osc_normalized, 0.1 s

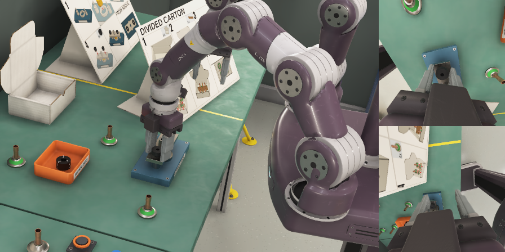R 326 -286 190, -1 0 -100, -100 7 1, 64. L 416 -75 67, 0 1 -100, 84 -54 -1, 39. Base. Camera 276 1213 948, 5 -85 -52, -98 -13 12

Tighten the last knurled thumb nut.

[0.000, 0.000, 0.000, 0.000, 0.000, 0.000, -0.36, 0.000, 0.002, 0.000, 0.001, -0.001, 0.006, 1.00, 0.000, 0.000, 0.000]
